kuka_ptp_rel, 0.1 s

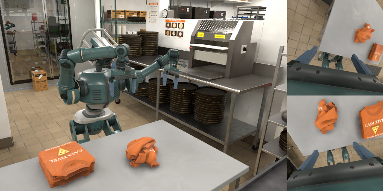R joints 140 9 -120 63 -38 98 -135, 473 -62 319, 0 0 -100, 0 -100 0, 110. L joints 15 110 15 112 128 -86 41, 357 345 267, 29 -29 -91, 17 -92 35, 110. Torso joints 262. Base. Camera 1443 -591 675, -79 53 -32, 55 83 2

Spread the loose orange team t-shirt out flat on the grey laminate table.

R: PTP_REL {A1 -0.03, A2 0.08, A3 -0.03, A4 0.25, A5 -0.03, A6 -0.19, A7 0.08}
L: PTP_REL {A1 3.15, A2 -2.97, A3 -2.48, A4 0.12, A5 -1.07, A6 0.22, A7 0.27}
SET_torso({t1 1.2})
